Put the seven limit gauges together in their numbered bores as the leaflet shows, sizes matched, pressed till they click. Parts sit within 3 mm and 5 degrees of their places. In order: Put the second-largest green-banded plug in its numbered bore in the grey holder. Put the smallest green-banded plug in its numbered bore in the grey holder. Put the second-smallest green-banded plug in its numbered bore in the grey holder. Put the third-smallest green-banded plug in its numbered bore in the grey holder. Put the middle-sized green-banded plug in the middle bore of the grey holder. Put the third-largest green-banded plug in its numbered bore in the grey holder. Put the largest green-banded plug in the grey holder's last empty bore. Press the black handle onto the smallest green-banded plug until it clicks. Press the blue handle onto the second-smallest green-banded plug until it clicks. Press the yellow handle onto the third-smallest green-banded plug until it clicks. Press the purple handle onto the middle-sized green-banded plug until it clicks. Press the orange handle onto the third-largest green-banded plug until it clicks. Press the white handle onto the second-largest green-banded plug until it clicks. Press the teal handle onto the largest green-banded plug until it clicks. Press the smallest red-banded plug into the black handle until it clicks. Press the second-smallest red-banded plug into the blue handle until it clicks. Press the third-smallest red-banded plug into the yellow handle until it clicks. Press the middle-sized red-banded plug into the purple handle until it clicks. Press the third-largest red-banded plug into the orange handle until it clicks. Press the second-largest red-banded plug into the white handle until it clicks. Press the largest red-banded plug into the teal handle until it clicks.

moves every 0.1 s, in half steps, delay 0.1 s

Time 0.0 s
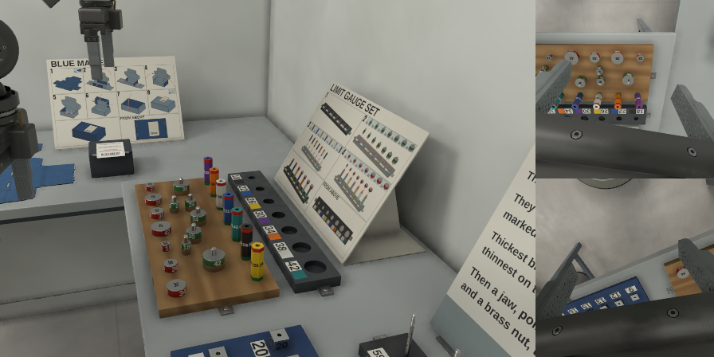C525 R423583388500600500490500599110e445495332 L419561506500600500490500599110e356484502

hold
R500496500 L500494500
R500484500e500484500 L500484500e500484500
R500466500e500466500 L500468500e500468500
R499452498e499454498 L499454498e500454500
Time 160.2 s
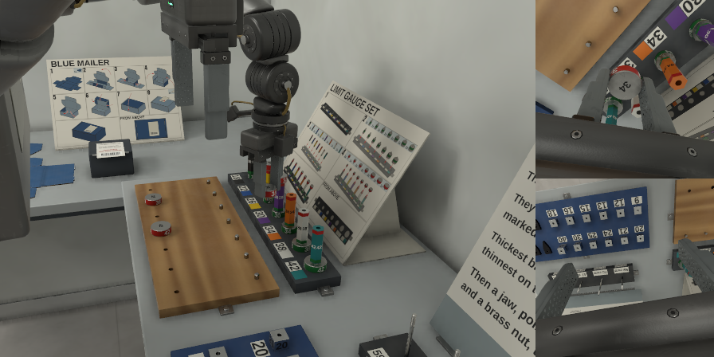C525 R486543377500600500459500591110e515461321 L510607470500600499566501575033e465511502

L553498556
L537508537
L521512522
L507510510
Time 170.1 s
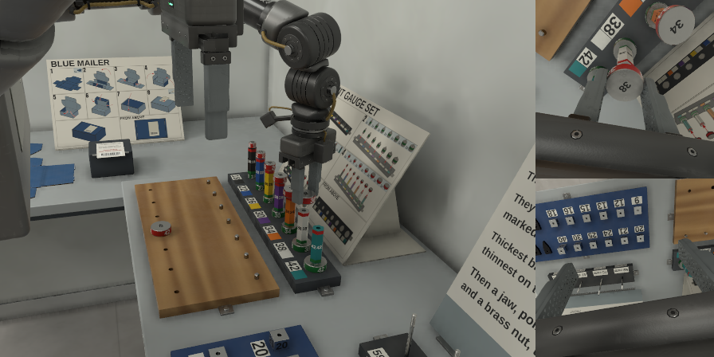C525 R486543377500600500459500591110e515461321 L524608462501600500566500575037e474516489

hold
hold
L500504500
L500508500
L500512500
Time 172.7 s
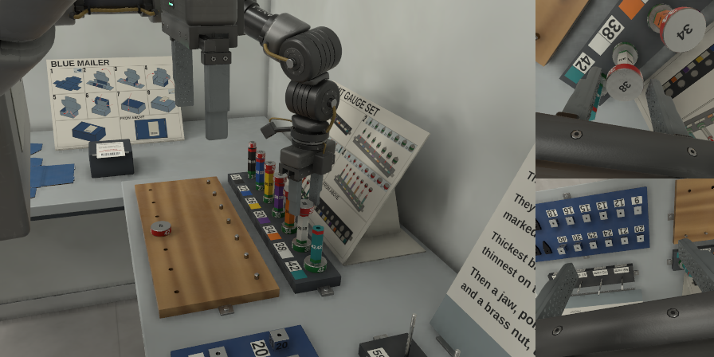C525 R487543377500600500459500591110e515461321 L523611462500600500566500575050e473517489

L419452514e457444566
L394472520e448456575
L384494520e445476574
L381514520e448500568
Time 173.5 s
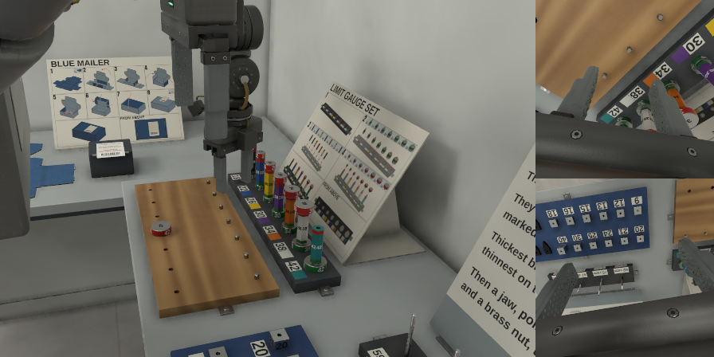C525 R486544376500600500459500591110e515462321 L483608469500600500566500575056e453512516

L393546519e456540542
L394554518e453558541
L403560516
L421560513
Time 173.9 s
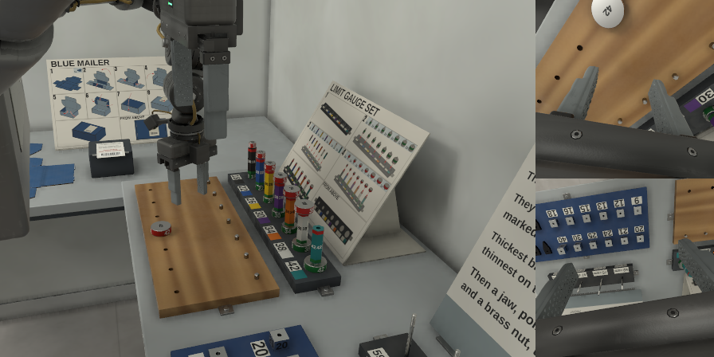C525 R486543377500600500459500591110e515462321 L462618472500600500566500575056e444523524

L441556511
L465544506
L484532502
L494516499
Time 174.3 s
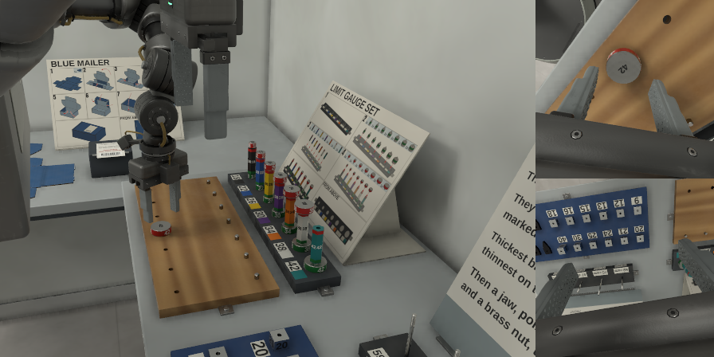C525 R486543377500600500459500591110e515462321 L451629474500600500566500575056e439532527

hold
L500500500
hold
L500502500
L500508500
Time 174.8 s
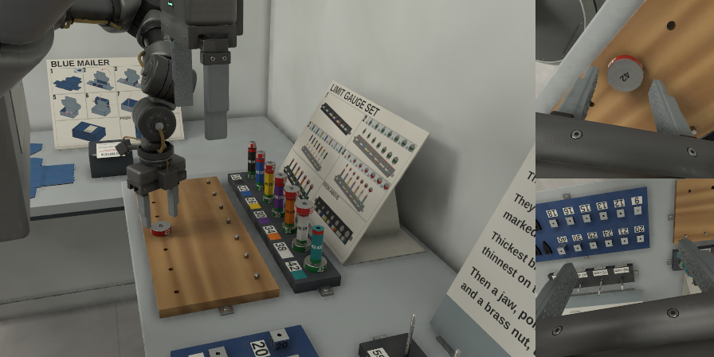C525 R486543377500600500459500591110e515462321 L450630474500600500566500575056e439533527

L502516499
L500522500
L500526500
L500520500
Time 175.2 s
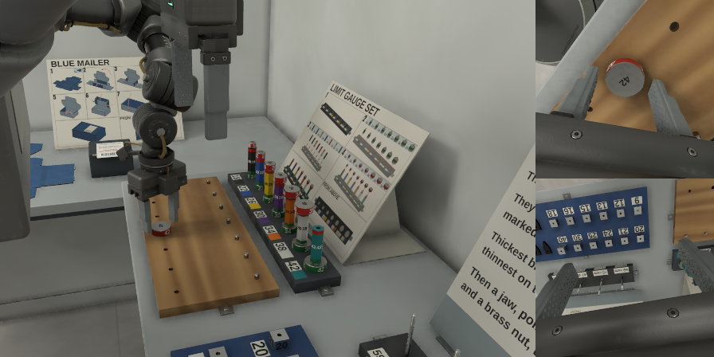C525 R486543377500600500459500591110e515462321 L451634474499600500566500575056e438536526

L500512500
hold
hold
hold
L500500500500500500460
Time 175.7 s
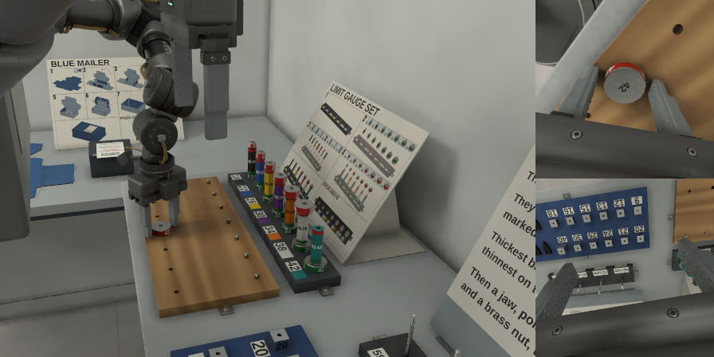C525 R486543377500600500459500591110e515462321 L451636474500600500566500575056e438537526

L500500500500500500460
L500500500500498500460
L500500500500500500460
L500500500500500500490
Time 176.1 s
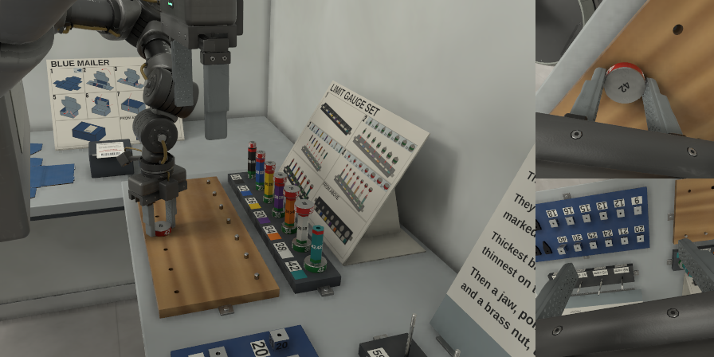C525 R486543377500600500459500591110e515462321 L451636474500600500566500575041e438537526

L500500500500500500490
L500500500500500500490
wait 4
L502476499
L505452496
L532436486e531444488
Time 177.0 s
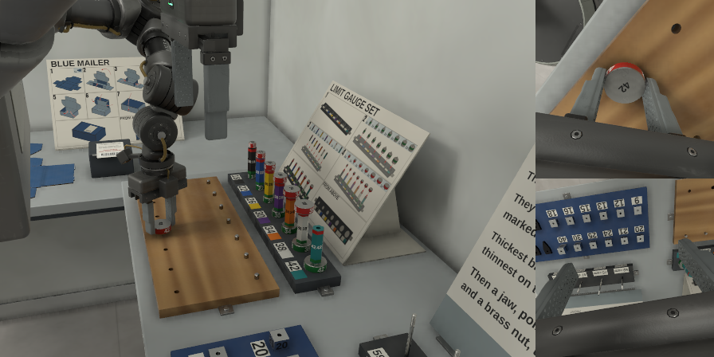C525 R486543377500600500459500591110e515462321 L451631474500600500566500575041e439534526

L560434476e549440472
L585440468e561442461
L596450465e561452455
L600460464e560460449
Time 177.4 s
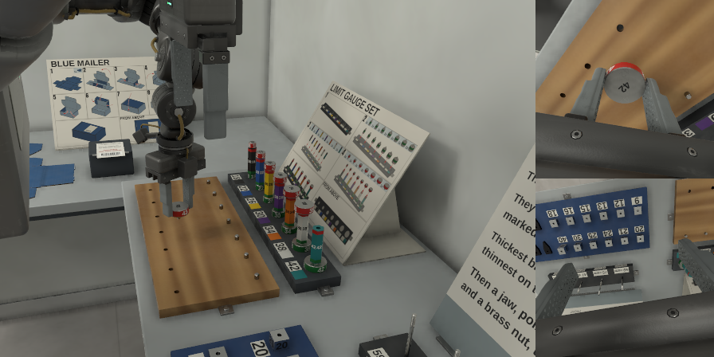C525 R486543376500600500459500591110e515461321 L466620468499600500566500575041e450523519

L600464464500500497500
L597466464
L599468463
L599470463
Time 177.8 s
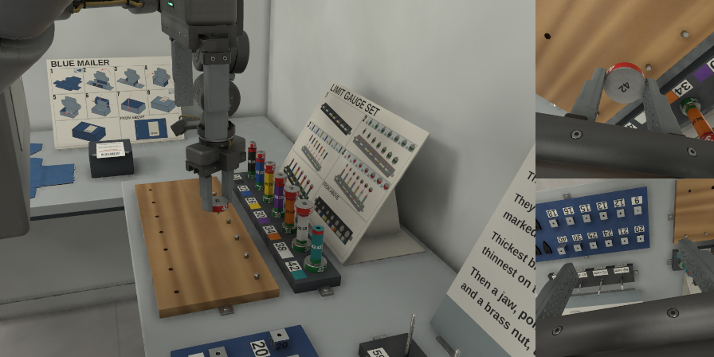C525 R486543377500600500459500591110e515461321 L486613461500600500566500575041e460517509

L601472461
L601476461
L601478461e546484424
L602482463e546488414
